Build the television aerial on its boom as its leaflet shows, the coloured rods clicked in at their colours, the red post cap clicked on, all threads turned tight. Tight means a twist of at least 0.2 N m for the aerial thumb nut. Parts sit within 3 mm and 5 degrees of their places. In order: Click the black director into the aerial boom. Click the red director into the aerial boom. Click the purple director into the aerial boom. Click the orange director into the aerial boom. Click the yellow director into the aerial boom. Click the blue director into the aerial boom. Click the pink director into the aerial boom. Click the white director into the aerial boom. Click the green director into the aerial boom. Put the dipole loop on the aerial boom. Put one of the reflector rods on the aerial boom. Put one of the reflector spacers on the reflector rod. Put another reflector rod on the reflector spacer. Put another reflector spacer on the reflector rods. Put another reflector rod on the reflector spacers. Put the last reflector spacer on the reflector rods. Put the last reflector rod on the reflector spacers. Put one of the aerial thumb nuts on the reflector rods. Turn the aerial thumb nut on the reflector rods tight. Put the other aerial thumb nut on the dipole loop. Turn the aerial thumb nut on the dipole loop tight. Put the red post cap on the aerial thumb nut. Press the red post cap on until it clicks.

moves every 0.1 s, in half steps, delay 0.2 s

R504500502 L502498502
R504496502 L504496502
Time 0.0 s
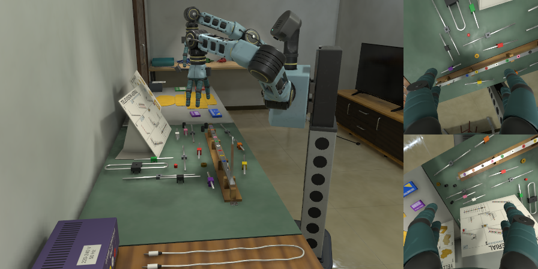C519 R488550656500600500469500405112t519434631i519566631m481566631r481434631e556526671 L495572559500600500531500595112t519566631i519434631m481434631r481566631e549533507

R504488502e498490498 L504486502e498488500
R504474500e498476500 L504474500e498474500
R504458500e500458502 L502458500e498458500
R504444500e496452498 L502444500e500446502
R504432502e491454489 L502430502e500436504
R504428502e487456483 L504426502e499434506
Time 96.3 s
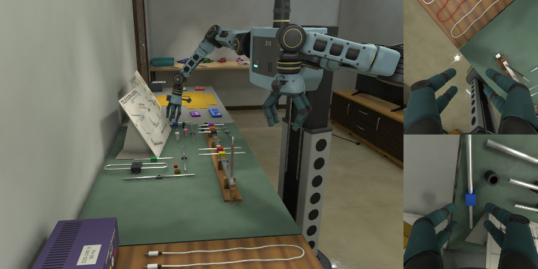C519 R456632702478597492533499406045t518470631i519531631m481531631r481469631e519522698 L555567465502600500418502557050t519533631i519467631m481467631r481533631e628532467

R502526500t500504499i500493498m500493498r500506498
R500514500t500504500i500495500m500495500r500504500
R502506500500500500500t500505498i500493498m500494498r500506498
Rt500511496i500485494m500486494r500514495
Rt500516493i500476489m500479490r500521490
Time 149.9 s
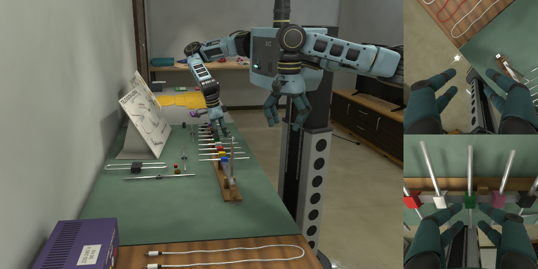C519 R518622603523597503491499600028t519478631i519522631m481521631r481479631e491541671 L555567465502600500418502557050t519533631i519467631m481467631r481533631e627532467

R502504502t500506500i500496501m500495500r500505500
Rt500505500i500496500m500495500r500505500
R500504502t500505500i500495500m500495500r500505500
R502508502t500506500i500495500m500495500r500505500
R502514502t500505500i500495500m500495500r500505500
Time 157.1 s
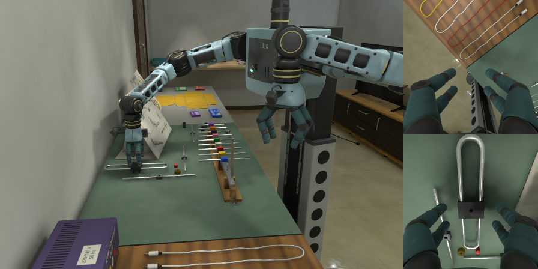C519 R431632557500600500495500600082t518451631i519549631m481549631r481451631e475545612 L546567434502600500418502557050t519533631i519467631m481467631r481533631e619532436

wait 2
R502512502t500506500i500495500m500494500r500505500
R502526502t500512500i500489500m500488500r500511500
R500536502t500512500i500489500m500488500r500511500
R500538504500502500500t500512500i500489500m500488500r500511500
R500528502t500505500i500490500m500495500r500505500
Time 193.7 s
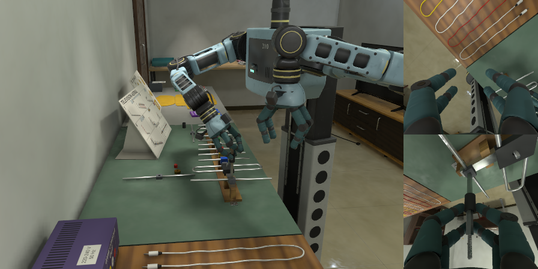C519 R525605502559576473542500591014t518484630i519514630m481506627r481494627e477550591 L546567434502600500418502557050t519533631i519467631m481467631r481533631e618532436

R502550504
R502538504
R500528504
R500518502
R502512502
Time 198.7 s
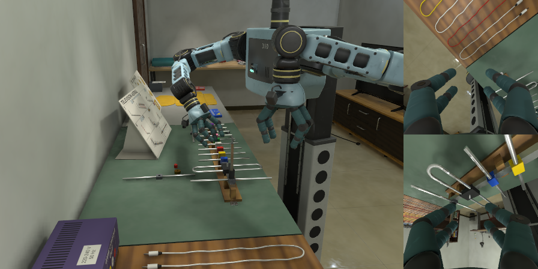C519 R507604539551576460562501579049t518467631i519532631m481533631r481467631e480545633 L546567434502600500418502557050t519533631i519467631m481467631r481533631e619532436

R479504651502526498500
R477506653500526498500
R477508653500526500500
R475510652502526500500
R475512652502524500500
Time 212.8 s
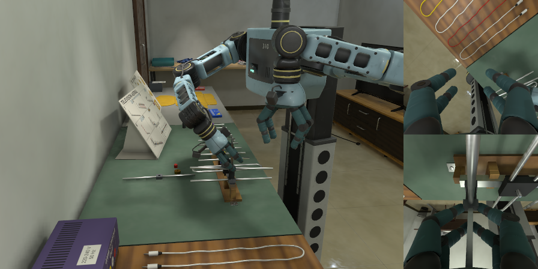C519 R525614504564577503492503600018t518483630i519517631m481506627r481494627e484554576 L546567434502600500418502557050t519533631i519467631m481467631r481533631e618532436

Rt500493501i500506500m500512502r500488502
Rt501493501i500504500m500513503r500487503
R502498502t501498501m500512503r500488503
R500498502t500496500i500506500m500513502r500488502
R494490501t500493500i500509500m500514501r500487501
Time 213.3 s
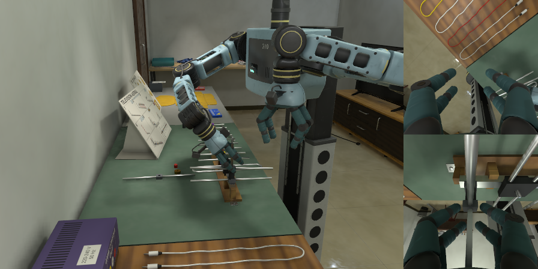C519 R525615504564577503492502600033t518474631i519524631m481517629r481482629e484554577 L546567434502600500418502557050t519533631i519467631m481467631r481533631e618532436

R488482501
R476472502r500493500
R466466501
R460460501
R456458498
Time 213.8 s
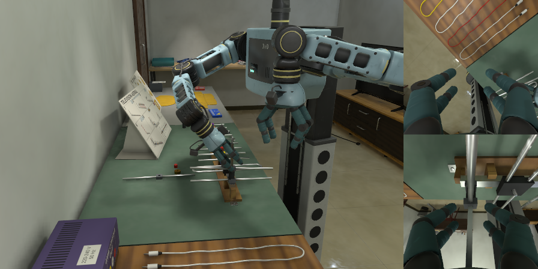C519 R523612504564577503492502600048t519468631i519532631m481532631r481468631e483553577 L546567434502600500418502557050t519533631i519467631m481467631r481533631e618532436

R454458498
R454458502
R454460524
R457466553
R464476589e465482583
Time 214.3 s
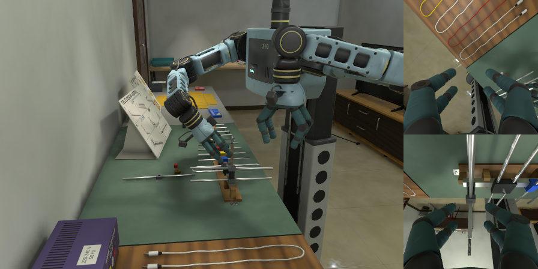C519 R514604503564577503493502600049t519468631i519532631m481533631r481467631e481548577 L546567434502600500418502557050t519533631i519467631m481467631r481533631e618532436

R474486620e463482609
R484496641502498498500
R489502652
R493508656
R494510658
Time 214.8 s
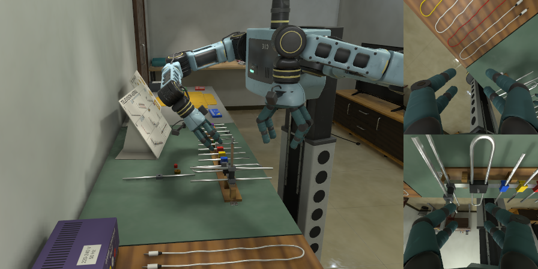C519 R507600522564577503493503600049t519468631i519532631m481533631r481467631e475545594 L546567434502600500418502557050t519533631i519467631m481467631r481533631e618532436

R496512658
R498514658
R499514656
R501516657
R501516657
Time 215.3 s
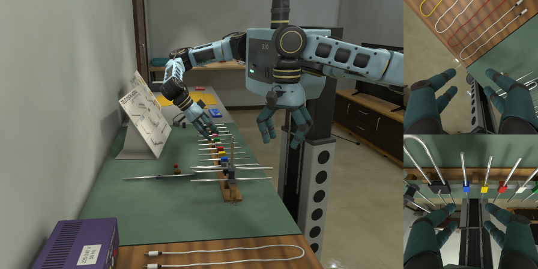C519 R506602553564577503492502600049t519468631i519532631m481533631r481467631e476543623 L546567434502600500418502557050t519533631i519467631m481467631r481533631e619532436

R501516657
R501516657
R501516657504498500500
R501518657
R501518657
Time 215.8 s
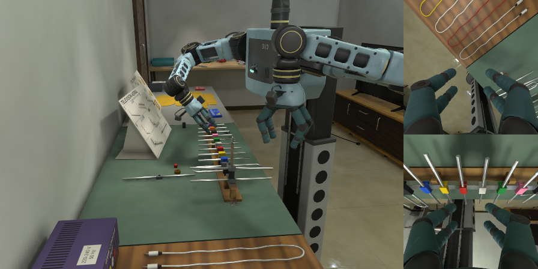C519 R506605583564576503492503600049t519468631i519532631m481533631r481467631e489539648 L546567434502600500418502557050t519533631i519467631m481467631r481533631e618532436

R501518657
R503520657
R503520657
R503520657
R501520657e577470533
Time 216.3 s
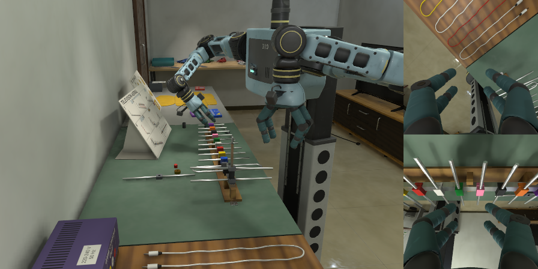C519 R506609613564577504492502600049t519468631i519532631m481533631r481467631e508532665 L546567434502600500418502557050t519533631i519467631m481467631r481533631e618532436

R500520659e570474526
R501520657e559480517
R503522657e547482512
R503524657e537488509
R503524657
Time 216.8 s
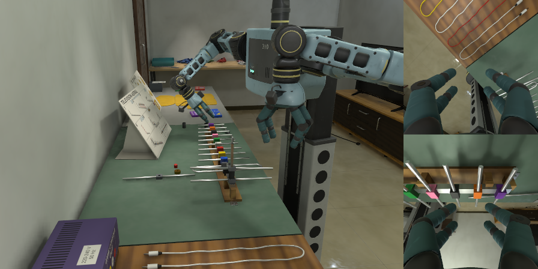C519 R506613643564576504492502600049t519468631i519532631m481533631r481467631e523526671 L546567434502600500418502557050t519533631i519467631m481467631r481533631e618532436

R501526657504498500500
R501528657
R501532655
R501536649
R501542631
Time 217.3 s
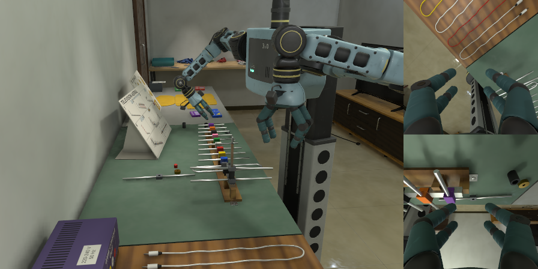C519 R506618673565576504492501600049t519468631i519532631m481533631r481467631e528525672 L546567434502600500418502557050t519533631i519467631m481467631r481533631e618532436

R501548604
R500546568
R501540538
R501526516
hold
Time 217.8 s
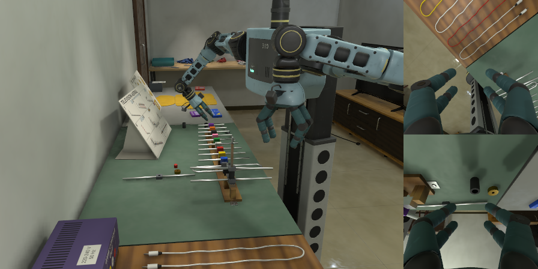C519 R506626694565576504492501600049t519468631i519532631m481533631r481467631e520529670 L546567434502600500418502557050t519533631i519467631m481467631r481533631e618532436

hold
hold
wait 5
R502500496
hold
hold
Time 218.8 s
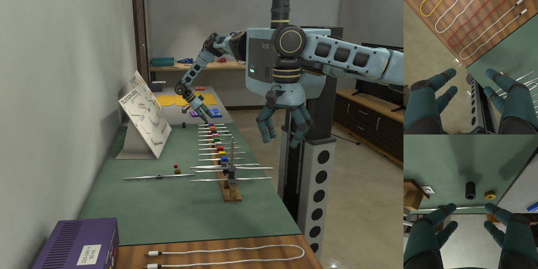C519 R506629695564576506491500600049t519468631i519532631m481533631r481467631e517530669 L546567434502600500418502557050t519533631i519467631m481467631r481533631e618532436

hold
hold
R504514500t500512500i500488500m500488500r500511500
R504528500
R504538500t500512500i500488500m500488500r500511500
R502540500t500511500i500488500m500488500r500511500
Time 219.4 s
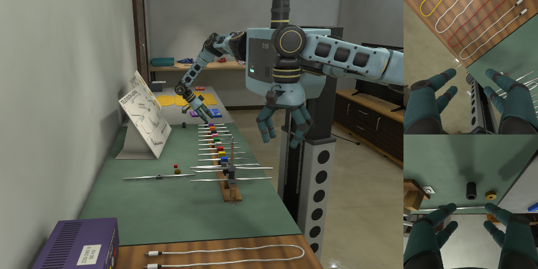C519 R506629695564576505491500600044t519470631i519531631m481531631r481469631e517530669 L546567434502600500418502557050t519533631i519467631m481467631r481533631e618532436

R502528500t500504500i500495500m500490500r500511500
R502516500t500505500i500495500m500495500r500504500
Rt500499500i500500499m500497500r500504500
Rt500504499i500494498m500496498r500503499
Rt500507497i500487495m500490496r500510496
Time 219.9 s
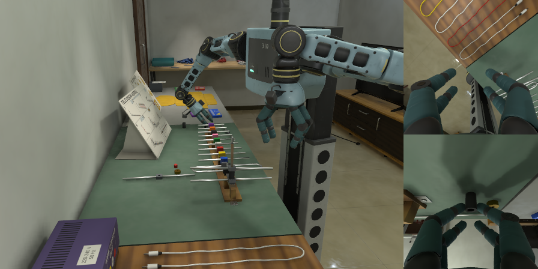C519 R507636695565576505492500600017t519484631i519517631m481514631r481485631e512534667 L545567434502600500418502557050t519533631i519467631m481467631r481533631e618532436

Rt500511496i500483494m500486494r500514494
Rr500511495
Rt500511496i500483494r500507497
Ri500484494
hold
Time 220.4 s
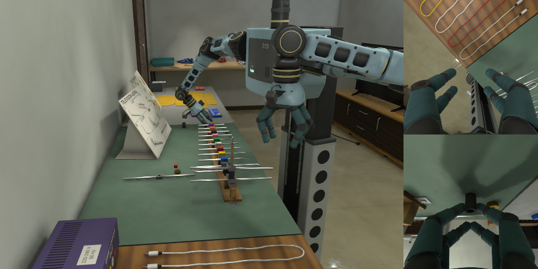C519 R507636695564576506491500600014t519485631i519515631m481505628r481493628e512534667 L546567434502600500418502557050t519533631i519467631m481467631r481533631e618532436

hold
R502490500t500507498i500488496m500498499r500502499
R502476498t500504499i500493498m500502501r500498501
R503452490
R504432476i500492497
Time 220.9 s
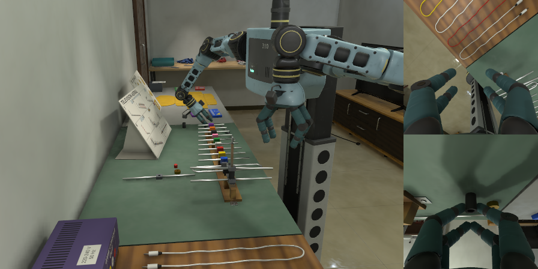C519 R507636695564576506491500600014t519485631i519516631m481506628r481493628e512534667 L546567434502600500418502557050t519533631i519467631m481467631r481533631e618532436

R506414450t500506498i500491497m500499500
R511406423t500507498i500489496m500498499r500502499
R513406397t500508497i500488495m500496498r500504498
R514412381t500509497i500486495m500495498r500505498
R515422371t500510496i500484494m500494497r500506497e552472506
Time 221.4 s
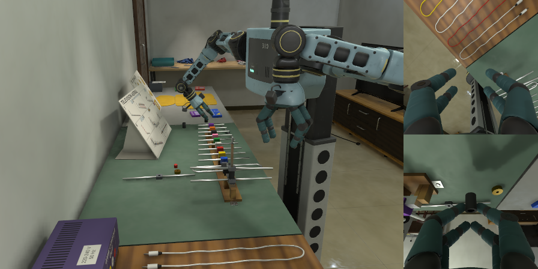C519 R507623688564577506491500600015t519485631i519516631m481507628r481491629e523526671 L546567434502600500418502557050t519533631i519467631m481467631r481533631e618532436

R516430365i500483493m500493497r500507497e540480503
R516438361t500510496e528490502
R518442359e514496501
R518448357e498502500
R518450355e484506499
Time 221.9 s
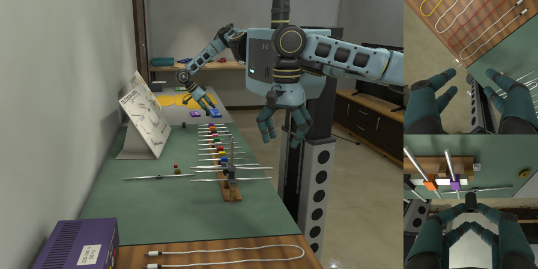C519 R509608664563577506491499600013t519486630i519516631m481505628r481493628e534520673 L546567434502600500418502557050t519533631i519467631m481467631r481533631e618532436

R519454353e470514497
R519454353e460524497
R519458353e444528493
R519460353
R519460353
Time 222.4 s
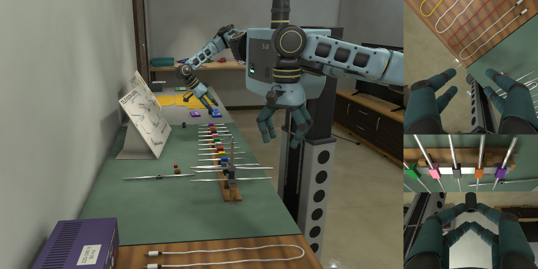C519 R512599636564577507491499600013t519486630i519516631m481505628r481493628e531521672 L546567434502600500418502557050t519533631i519467631m481467631r481533631e618532436

R519462351
R519462351
R519464351
R521466351
R521466351
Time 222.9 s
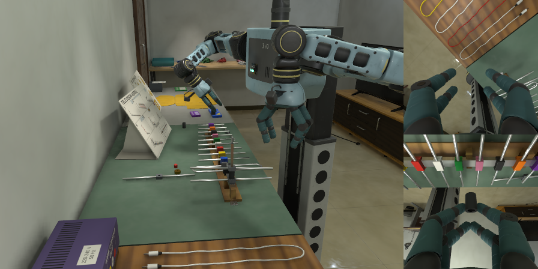C519 R515591607564577507491499600013t519486630i519516631m481505628r481493628e514528668 L546567434502600500418502557050t519533631i519467631m481467631r481533631e618532436

R521468349
R521468349e386528376
R521470349498504498500
R521470349
R521472349
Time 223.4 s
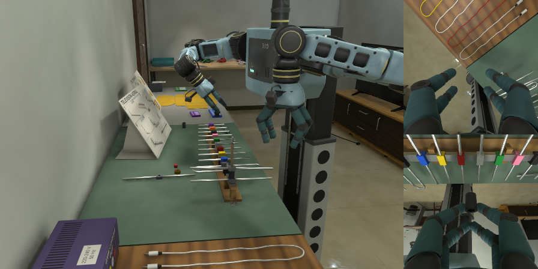C519 R517585578564577507491499600013t519486630i519516631m481505628r481493628e490536650 L545567434502600500418502557050t519533631i519467631m481467631r481533631e618532436

R519472349
R521474349
R521474349
R521478349
R521480349
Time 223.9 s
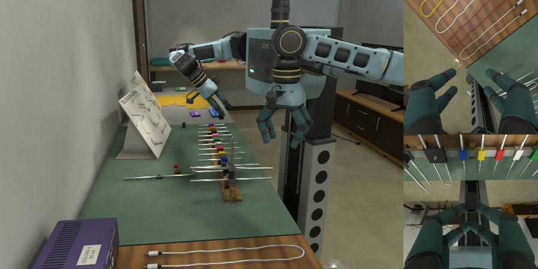C519 R520580548564576506492499600013t519486630i519516631m481505628r481493628e475539621 L546567434502600500418502557050t519533631i519467631m481467631r481533631e618532436

R521482349e511486348
R521486353
R517494367
R516502387
R513514423
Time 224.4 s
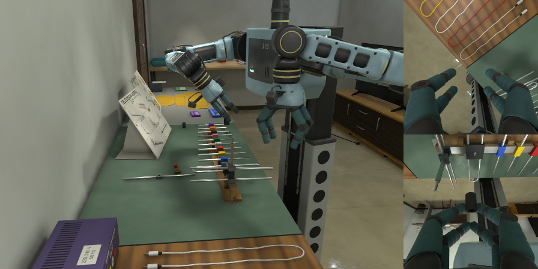C519 R523576519564576506492499600013t519486630i519516631m481505628r481493628e474538591 L546567434502600500418502557050t519533631i519467631m481467631r481533631e618532436

R508520457
R506518482
Rt500508497i500485494m500496498r500504498
Rt500504499i500490496m500501500r500499500
Rt500503499i500492497m500502501r500498501
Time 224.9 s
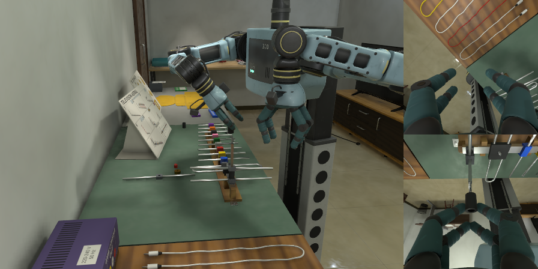C519 R524578503564576506492499600013t519486630i519516631m481505628r481493628e479538577 L546567434502600500418502557050t519533631i519467631m481467631r481533631e618532436

hold
hold
Rt500505499
hold
hold
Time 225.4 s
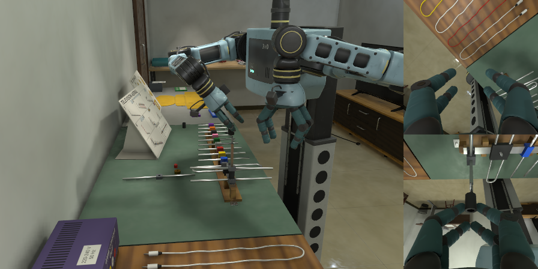C519 R525579503564576505492500600015t519485631i519516631m481507629r481491629e479538576 L546567434502600500418502557050t519533631i519467631m481467631r481533631e618532436

hold
hold
R499500506
hold
hold
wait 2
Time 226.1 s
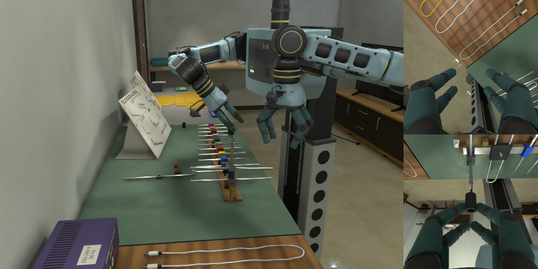C519 R524579503564576505492500600015t519485631i519516631m481507629r481491629e479538577 L546567434502600500418502557050t519533631i519467631m481467631r481533631e618532436

R506504504498500502500
R509512507
R509520507
R507528507
R504532504
R502534502
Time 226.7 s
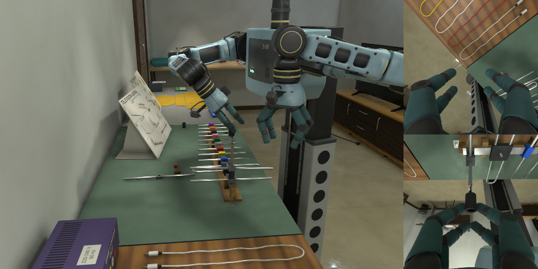C519 R525581504564577505492500600015t519485631i519516631m481507629r481491629e478539577 L546567434502600500418502557050t519533631i519467631m481467631r481533631e618532436

R502536502
R502538502
R502544502
R502554502
R500562504
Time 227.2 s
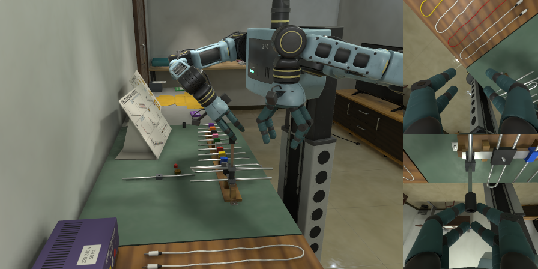C519 R525588504564577505492500600015t519485631i519516631m481507629r481491629e479542577 L546567434502600500418502557050t519533631i519467631m481467631r481533631e618532436

R500568504
R500566504
R500564504
R502552502t500507497i500491497m500498499r500502499
R502540502t500508496i500490496m500497498r500504498
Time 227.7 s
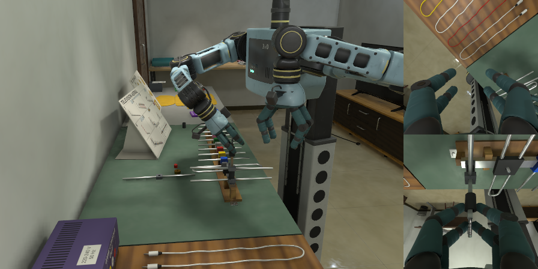C519 R525599504564577505492500600015t519484631i519515631m481507629r481491629e481547577 L546567434502600500418502557050t519533631i519467631m481467631r481533631e618532436

R502528504t500506498i500493498m500500499r500501500
R500520504t500506498i500491497m500499500r500501500
R500514504t500505499i500493498m500501501r500499501
Rr500499500
Rt500506498i500492497m500499500r500500499
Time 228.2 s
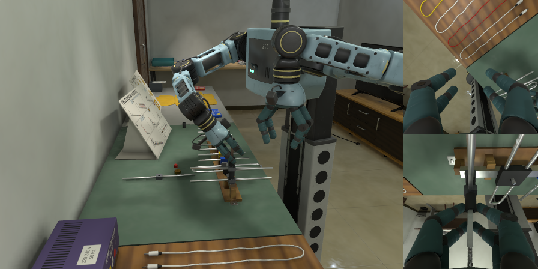C519 R525608504564577505492500600014t519485631i519515631m481507628r481492628e482551577 L546567434502600500418502557050t519533631i519467631m481467631r481533631e618532436

Rt500508498i500491497m500497499r500502499
Rt500509497i500489496m500496498r500504499
Rt500510496i500487495m500495497r500505498
Rt500507497i500490496m500496498
R500500504t500502500i500497499m500499500r500501500
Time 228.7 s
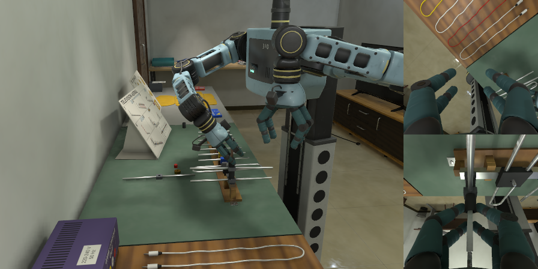C519 R525608504564577505492501600014t518485631i519515631m481506628r481492628e483551577 L546567434502600500418502557050t519533631i519467631m481467631r481533631e618532436

R500498504t500498500i500501500m500502500r500498500
Rt500496500i500503500m500504500r500496500
R502498502t500495500i500505500m500506500r500494500
Rt500494500i500506500m500511502r500491502
Rt501497500i500504500m500511502r500491502
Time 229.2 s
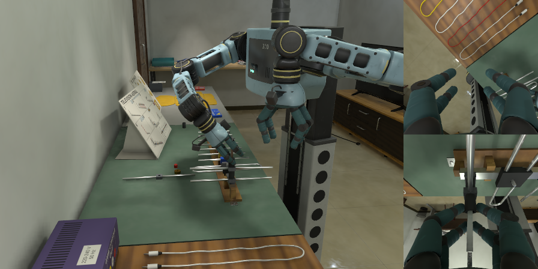C519 R525608504564577505492501600018t518482631i519517631m481507628r481491628e482551577 L546567434502600500418502557050t519533631i519467631m481467631r481533631e618532436

Rm500509502r500493502
Rr500495501
R500498502t500495500i500506500m500509501r500491501
R494490501t500489500i500511500m500513501r500486501
R486482501
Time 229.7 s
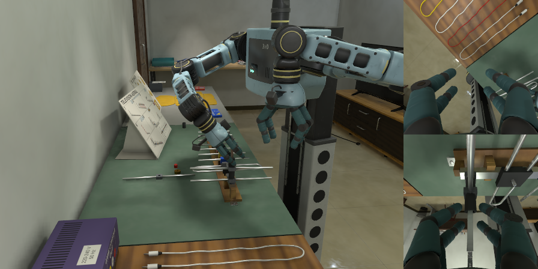C519 R525608504564577505492500600028t519478631i519522631m481520630r481481630e482551577 L546567434502600500418502557050t519533631i519467631m481467631r481533631e618532436

R476472502
R466464501
R460460501
R456460498
R454460498
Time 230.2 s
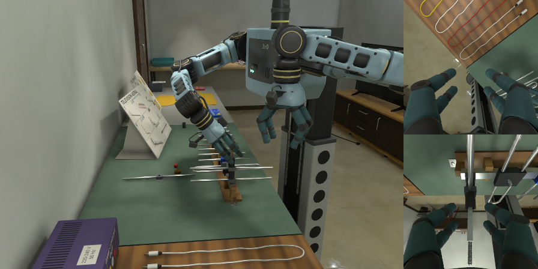C519 R522605504564577505492500600049t519467631i519532631m481532631r481467631e482549577 L546567434502600500418502557050t519533631i519467631m481467631r481533631e618532436

R452460500
R441468509500500504500
R430482524499500508500
R412506543499500514500
R400530562498498518500
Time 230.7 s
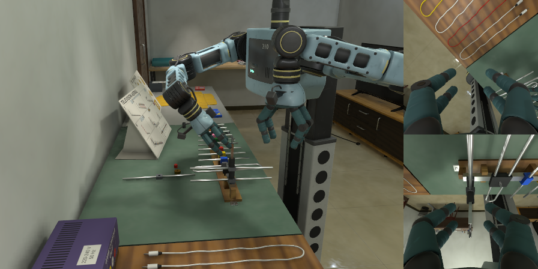C519 R513597504564577505492501600049t519467631i519532631m481532631r481467631e480545577 L546567434502600500418502557050t519533631i519467631m481467631r481533631e618532436

R393550575498498520500
R391560581498498520500
R392564583498498520500
R394566583498498520500
R394570583498498520500
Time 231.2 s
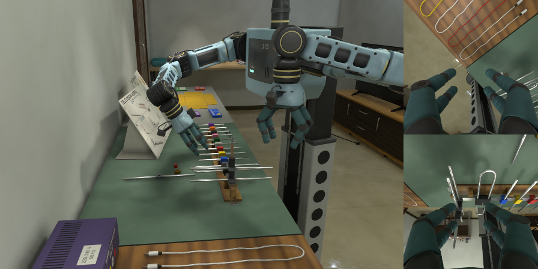C519 R493603514555583504492501600049t519467631i519532631m481532631r481467631e476544587 L546567434502600500418502557050t519533631i519467631m481467631r481533631e618532436

R396572585498498520500
R398574584498498520500
R403576580498498522500
R418574569498498520500
R435570555498500518500
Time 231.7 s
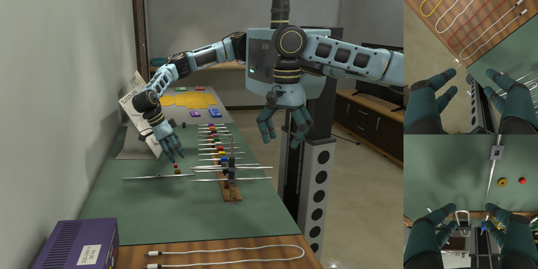C519 R472617530544590503491501600049t519467631i519532631m481532631r481467631e475546598 L546567434502600500418502557050t519533631i519467631m481467631r481533631e619532436

R459560535
R478546520
R493530507500500504500
R500514504
hold
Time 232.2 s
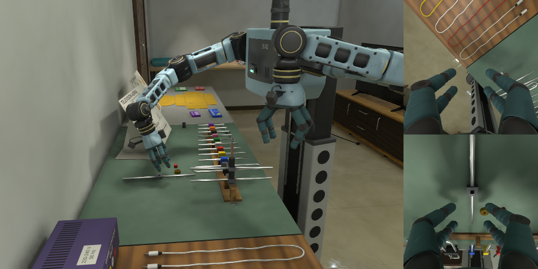C519 R460630540535594503490501600049t519467631i519532631m481532631r481467631e476549601 L546567434502600500418502557050t519533631i519467631m481467631r481533631e619532436

hold
hold
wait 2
R500516502t500512500i500488500m500488500r500512500
R500534504502500500500
R500546504t500512500i500488500m500487500r500512500
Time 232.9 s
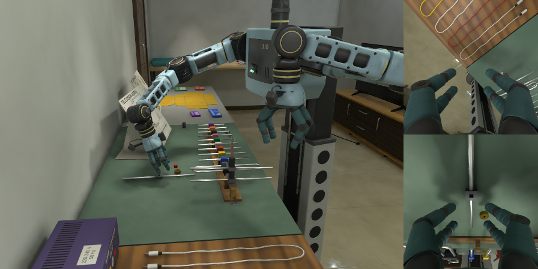C519 R460632541534594503490501600049t519467631i519532631m481532631r481467631e476550600 L546567434502600500418502557050t519533631i519467631m481467631r481533631e619532436

R502546504t500503500i500498500m500497500r500503500
R502534504t500505499i500492498m500491498r500509498
R502520504500500502500t500505500i500495500m500495500r500505500
Rr500505500
Rt500503499i500495499m500496499r500504499
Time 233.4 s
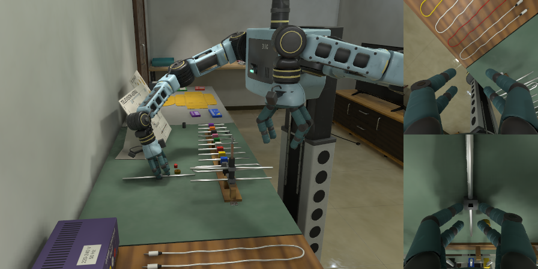C519 R460639541535594504490500600024t519480631i519520631m481519631r481480631e478554597 L546567434502600500418502557050t519533631i519467631m481467631r481533631e619532436

Rt500509496i500485494m500487494r500513494
Rt500514493i500477489m500480489r500520490
Rt500514494i500477489m500482491
R502500502t500516494i500476489r500513494
hold
